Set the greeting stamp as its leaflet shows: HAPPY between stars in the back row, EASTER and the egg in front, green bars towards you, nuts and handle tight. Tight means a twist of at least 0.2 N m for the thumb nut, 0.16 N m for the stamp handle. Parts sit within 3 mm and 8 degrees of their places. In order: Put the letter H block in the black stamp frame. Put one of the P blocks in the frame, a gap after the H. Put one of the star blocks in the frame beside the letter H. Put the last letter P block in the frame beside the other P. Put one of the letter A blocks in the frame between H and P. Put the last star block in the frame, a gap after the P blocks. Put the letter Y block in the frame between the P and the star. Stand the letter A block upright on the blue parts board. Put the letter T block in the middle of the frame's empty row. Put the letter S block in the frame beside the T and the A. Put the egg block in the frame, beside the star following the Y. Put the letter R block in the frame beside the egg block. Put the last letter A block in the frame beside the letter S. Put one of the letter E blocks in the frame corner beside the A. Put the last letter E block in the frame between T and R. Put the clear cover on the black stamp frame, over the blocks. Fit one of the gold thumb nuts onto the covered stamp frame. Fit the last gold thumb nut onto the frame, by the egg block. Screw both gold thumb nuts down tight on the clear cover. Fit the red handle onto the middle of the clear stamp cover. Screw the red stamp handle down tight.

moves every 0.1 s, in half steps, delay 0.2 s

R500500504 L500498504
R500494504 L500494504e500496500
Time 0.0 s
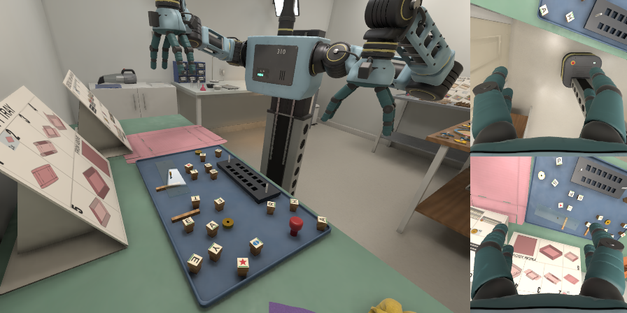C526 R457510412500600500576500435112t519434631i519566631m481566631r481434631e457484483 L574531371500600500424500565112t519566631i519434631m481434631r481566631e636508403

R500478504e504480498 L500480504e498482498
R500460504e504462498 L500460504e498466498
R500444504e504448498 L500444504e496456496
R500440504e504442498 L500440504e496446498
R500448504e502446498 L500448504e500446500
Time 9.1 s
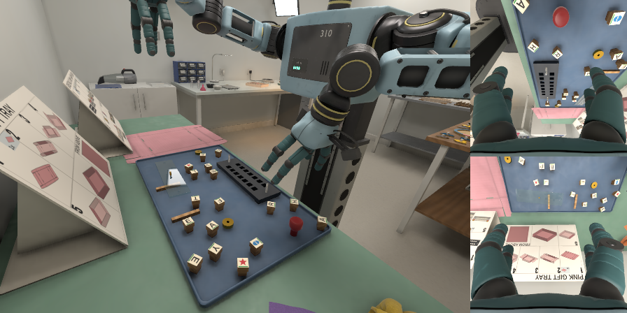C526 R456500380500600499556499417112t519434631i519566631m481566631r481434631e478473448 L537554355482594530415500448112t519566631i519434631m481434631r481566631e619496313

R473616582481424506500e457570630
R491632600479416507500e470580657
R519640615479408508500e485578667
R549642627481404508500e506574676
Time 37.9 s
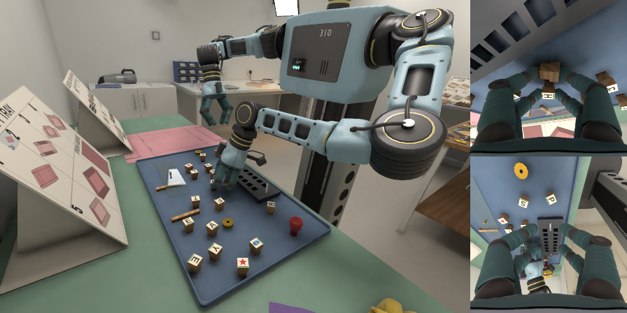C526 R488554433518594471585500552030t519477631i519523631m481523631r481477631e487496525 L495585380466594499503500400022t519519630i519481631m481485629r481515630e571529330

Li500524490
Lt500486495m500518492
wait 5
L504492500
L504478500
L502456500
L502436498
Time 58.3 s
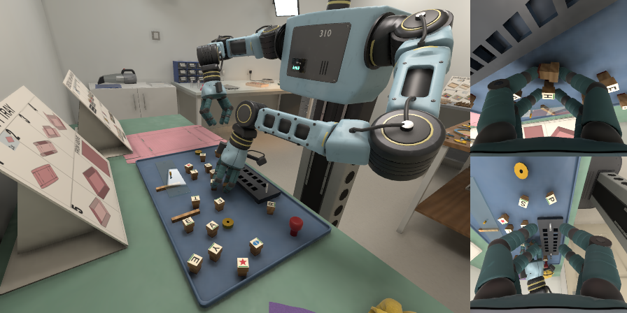C526 R488554433518594471585500552030t519477631i519523631m481523631r481477631e487496525 L495585381466594499503500400021t519518630i519481630m481485629r481515629e571529330

L502446500
L504428498e490472485
L512418482
L524420465
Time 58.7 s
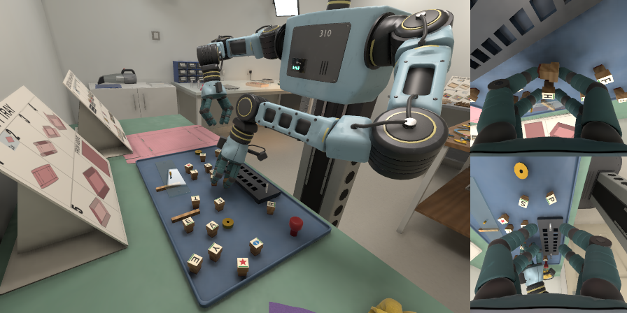C526 R488554433518594471585500552030t519477631i519523631m481523631r481477631e487496525 L495580381466594499503500400021t519518630i519481630m481485629r481515629e571528330

L541436435
L558458411
L566484396
L568504391
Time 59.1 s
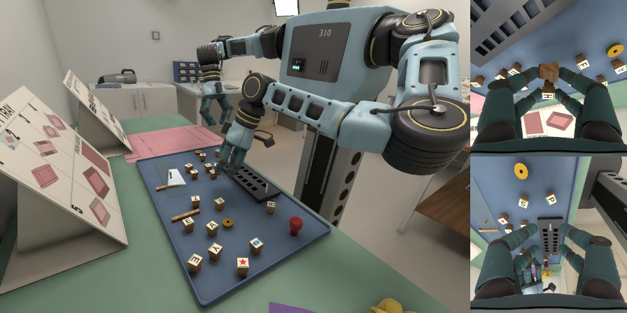C526 R488554433518594471585500552030t519477631i519523631m481523631r481477631e487496525 L499568374466594499503500400021t519518630i519481630m481485629r481515629e573523325

L560528409
L546544430
L529558458
L516562478498500500500
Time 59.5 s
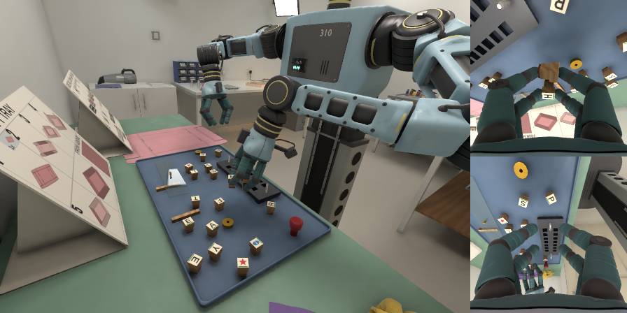C526 R489554433518594471585500552030t519477631i519523631m481523631r481477631e487496525 L509569359466594500502500400021t519518630i519481630m481485629r481515629e590518317

L507556491
L504544498e500508504
L502528500
hold
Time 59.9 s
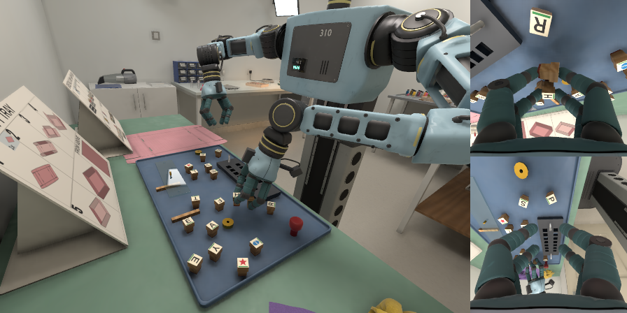C526 R489554433518594471585500552030t519477631i519523631m481523631r481477631e487496525 L511579355466594499502500400021t519518630i519481630m481485629r481515629e596518317

hold
hold
hold
L502504502
L502510502
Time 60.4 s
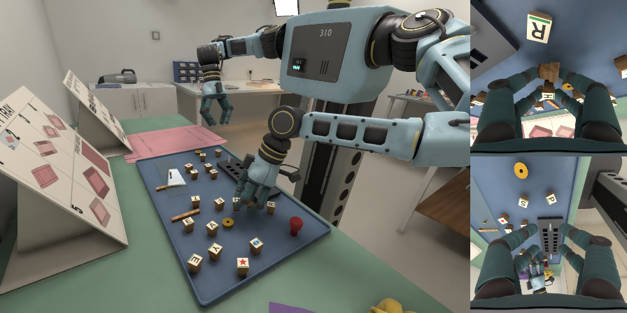C526 R489554433518594471585500552030t519477631i519523631m481523631r481477631e487496525 L511581355466594499502500400021t519518630i519481630m481485629r481515629e595519317

L502514502
L502516500
L502514500
L502510500
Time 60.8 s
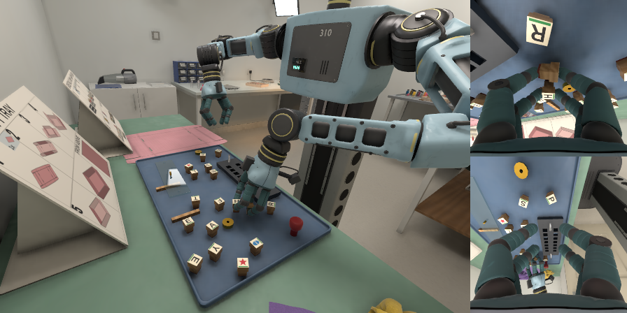C526 R489554433518594471585500552030t519477631i519523631m481523631r481477631e487496525 L511583355466594499502500400021t519518630i519481630m481485629r481515629e595519317

hold
hold
hold
hold
